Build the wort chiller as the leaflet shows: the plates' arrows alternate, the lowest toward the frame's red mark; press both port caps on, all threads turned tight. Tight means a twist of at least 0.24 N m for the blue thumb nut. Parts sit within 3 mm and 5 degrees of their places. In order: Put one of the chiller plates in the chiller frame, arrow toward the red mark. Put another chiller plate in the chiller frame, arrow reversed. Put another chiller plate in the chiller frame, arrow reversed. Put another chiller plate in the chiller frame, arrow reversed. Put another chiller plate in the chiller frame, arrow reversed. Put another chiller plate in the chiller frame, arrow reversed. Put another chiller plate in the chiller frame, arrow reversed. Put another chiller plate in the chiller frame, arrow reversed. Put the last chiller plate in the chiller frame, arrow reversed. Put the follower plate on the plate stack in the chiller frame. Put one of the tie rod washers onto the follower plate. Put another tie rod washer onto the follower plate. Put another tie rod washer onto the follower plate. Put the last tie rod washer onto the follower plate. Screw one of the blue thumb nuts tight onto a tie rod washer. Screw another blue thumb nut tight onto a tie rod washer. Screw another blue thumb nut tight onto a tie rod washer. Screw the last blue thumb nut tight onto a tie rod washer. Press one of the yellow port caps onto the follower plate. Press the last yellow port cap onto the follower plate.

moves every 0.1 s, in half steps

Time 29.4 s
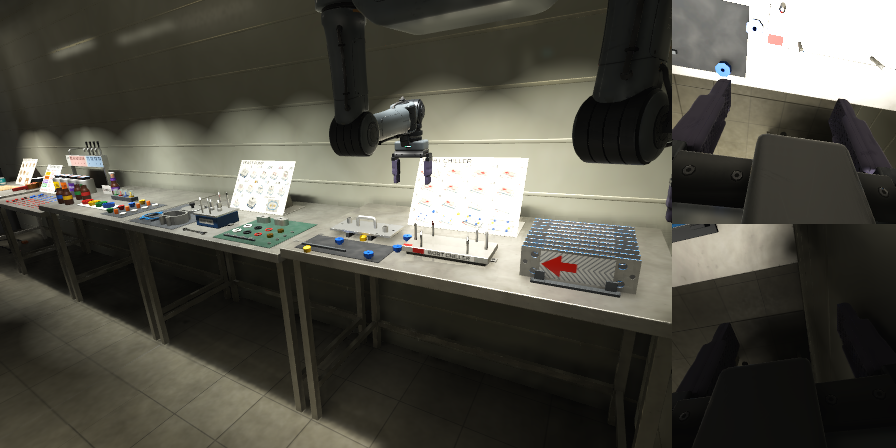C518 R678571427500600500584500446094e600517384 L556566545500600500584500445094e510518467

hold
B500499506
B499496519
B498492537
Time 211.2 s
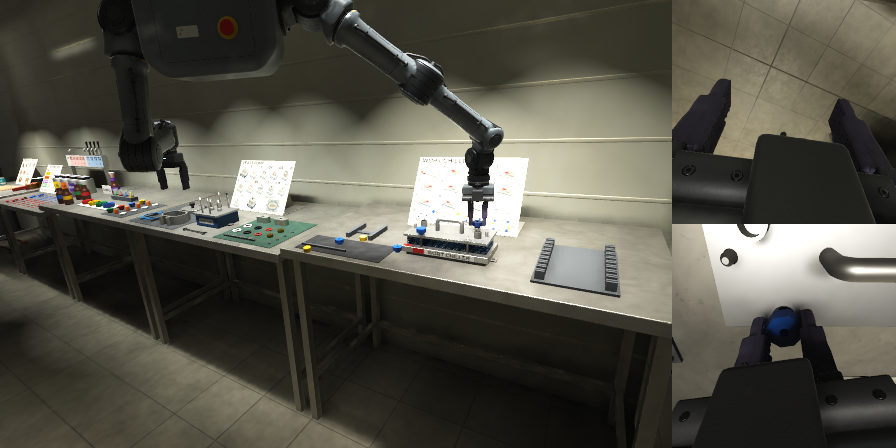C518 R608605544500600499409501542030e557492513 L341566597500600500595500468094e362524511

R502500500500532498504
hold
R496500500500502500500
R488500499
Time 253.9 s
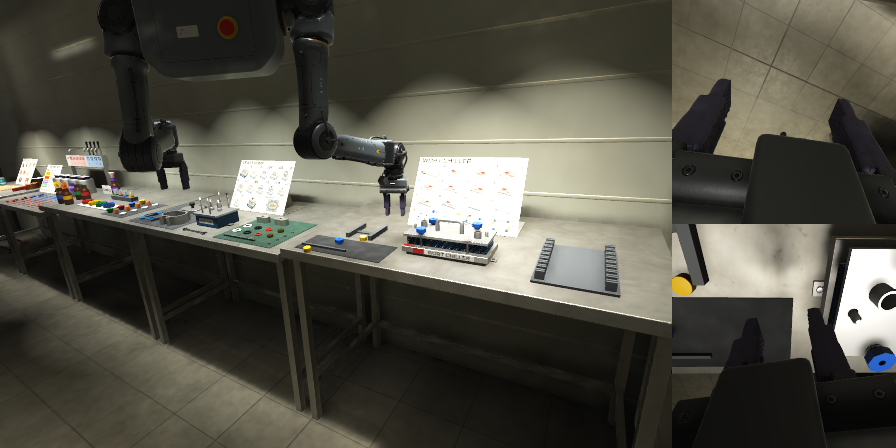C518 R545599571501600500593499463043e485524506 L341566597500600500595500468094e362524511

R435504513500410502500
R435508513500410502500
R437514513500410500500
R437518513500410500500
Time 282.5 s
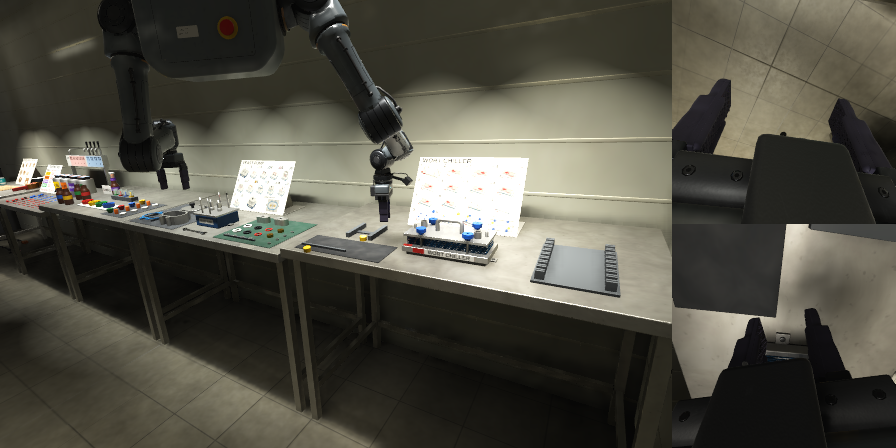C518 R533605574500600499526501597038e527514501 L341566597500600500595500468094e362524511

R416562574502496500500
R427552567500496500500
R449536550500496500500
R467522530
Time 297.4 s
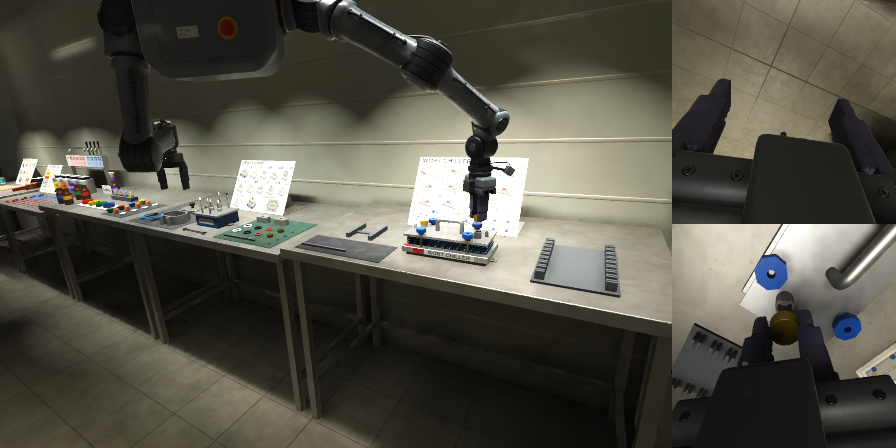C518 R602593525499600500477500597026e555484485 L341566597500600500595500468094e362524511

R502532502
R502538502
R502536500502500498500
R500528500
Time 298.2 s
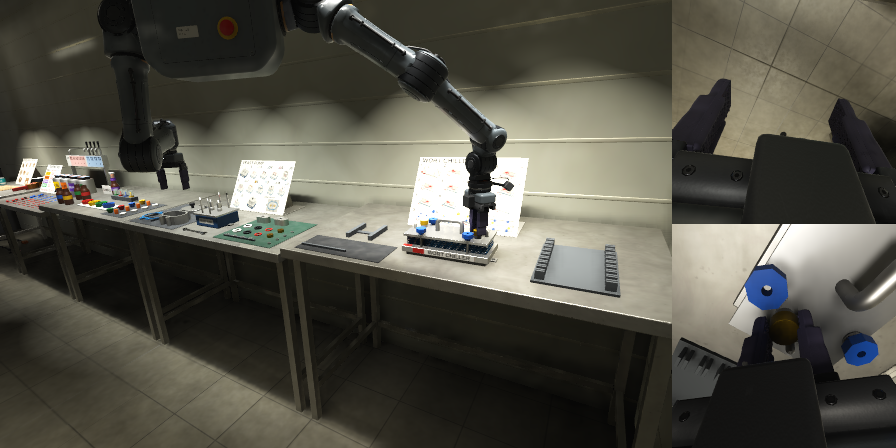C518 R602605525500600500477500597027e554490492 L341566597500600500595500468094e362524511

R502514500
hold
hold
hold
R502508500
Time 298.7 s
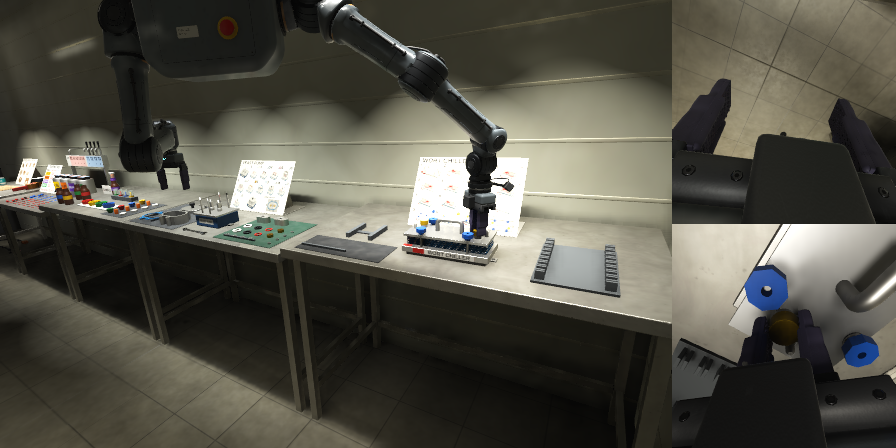C518 R602605525499600500476500597026e554490492 L341566597500600500595500468094e362524511

R502504500
R502500500
R502496500
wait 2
R502496500500500500511
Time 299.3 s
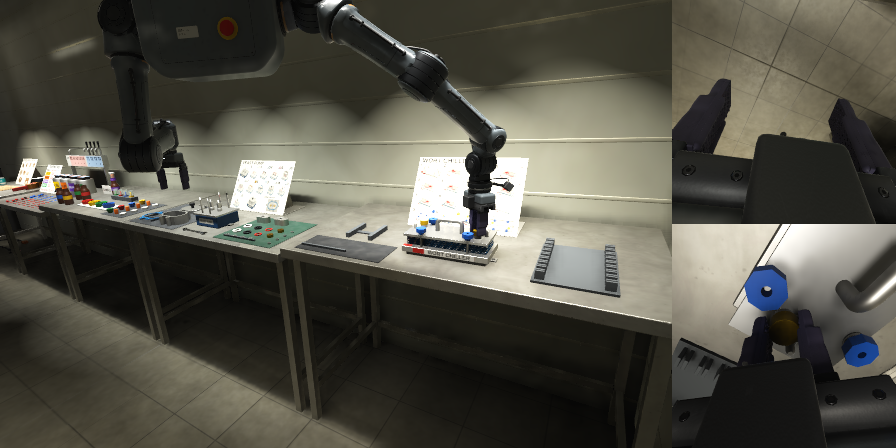C518 R602605525500600500477500597026e554490492 L340566597500600500595500468094e362524511

hold
hold
hold
hold
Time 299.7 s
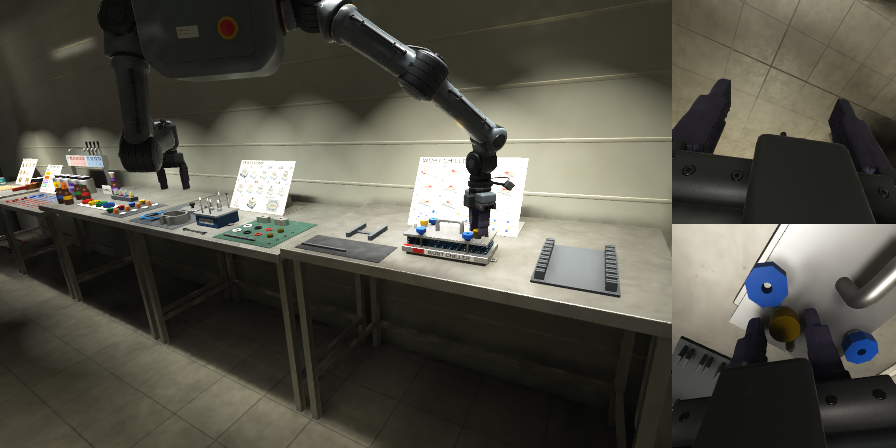C518 R602605525500600500477500597037e554489492 L341566597500600500595500468094e362524511

hold
R500498500
R500480500e496496486
R500460500
R500446500
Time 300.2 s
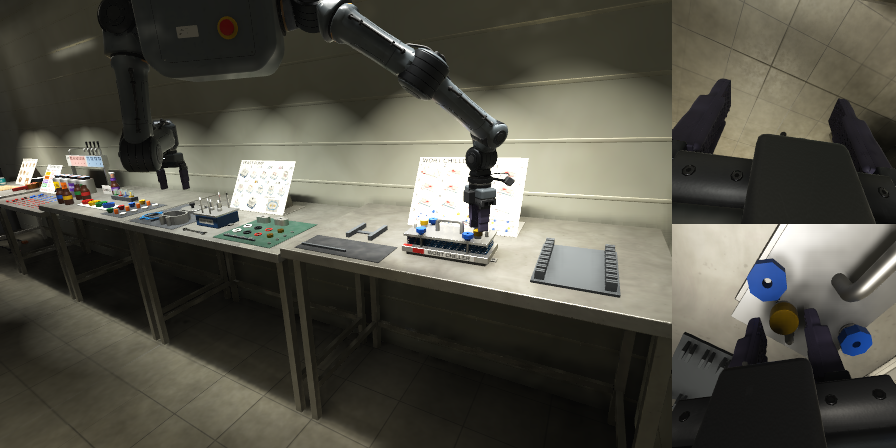C518 R602600525500600500477500597037e554488488 L341566597500600500595500468094e362524511

R498436500500500500540
R492422499500500500540
R484414498500500502540
R465422496500500502540e486472449
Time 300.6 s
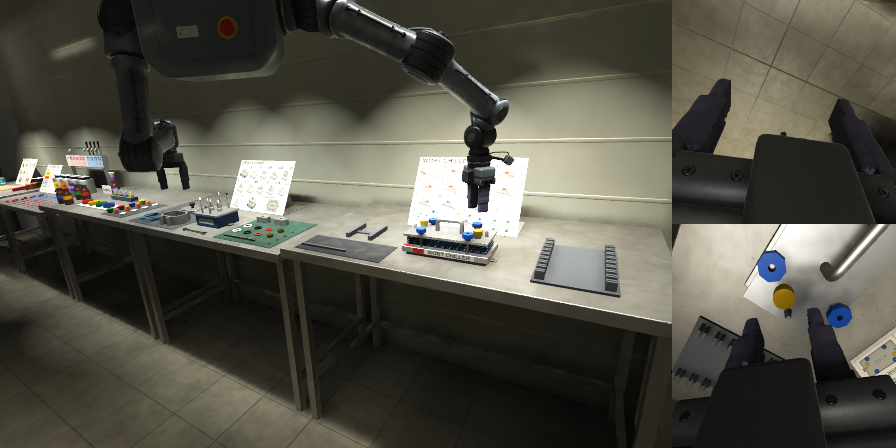C518 R601583524500600500477500597050e554479479 L341566597500600500595500468094e362524511

R443440492500500500540
R428468488500500500529
R428488490
R445498494
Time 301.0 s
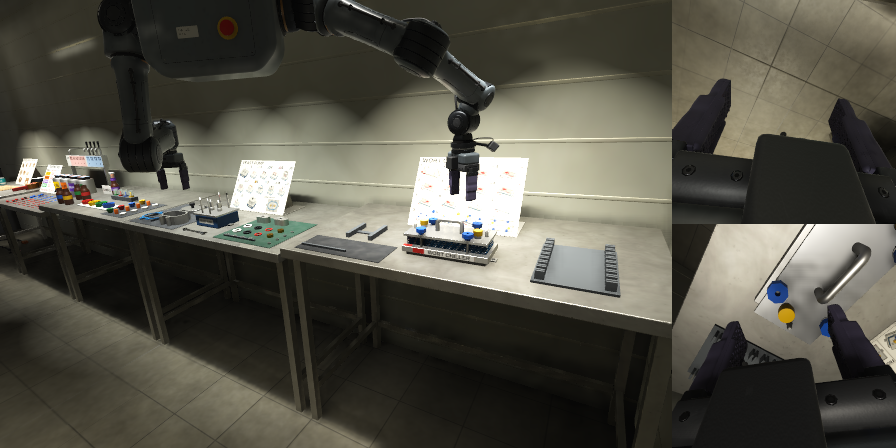C518 R589575523501600500476500597077e547477467 L341566597500600500595500468094e362524511

R465500496
R484500498
hold
hold
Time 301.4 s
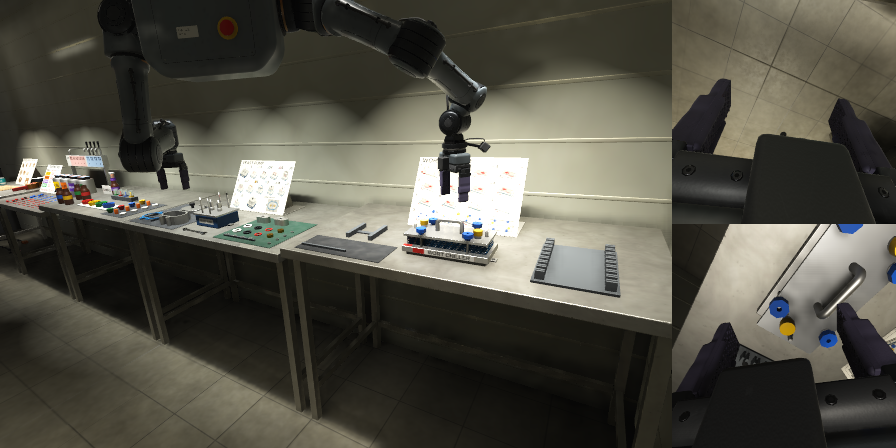C518 R582574522500600500476500597093e545477465 L341566597500600500595500468094e362524511

hold
hold
hold
hold
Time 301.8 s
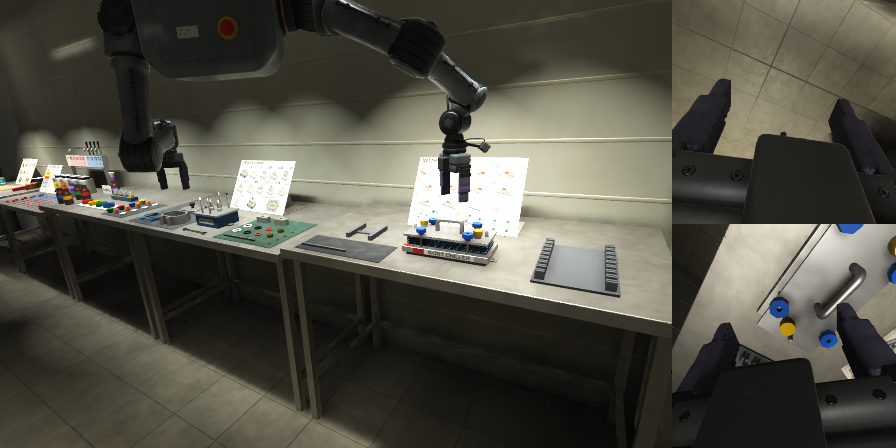C518 R582574522500600500476500597093e545477465 L341566597500600500595500468094e362524511

hold
hold
hold
hold
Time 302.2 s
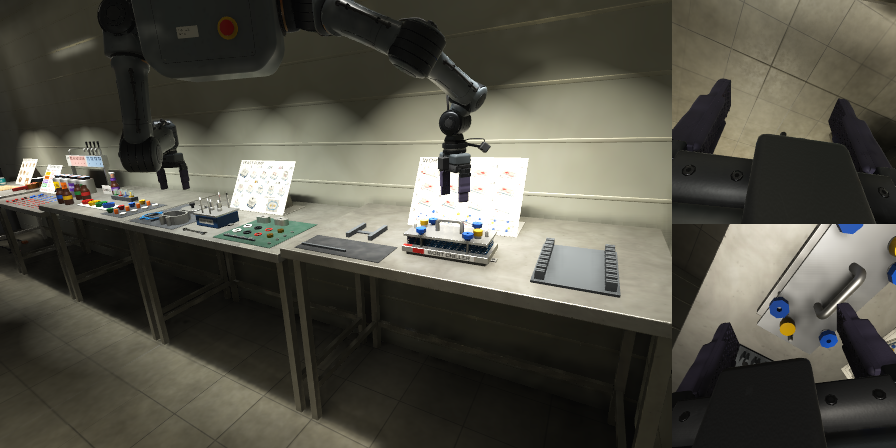C518 R582574522500600500476500597093e545477465 L341566597500600500595500468094e362524511

done
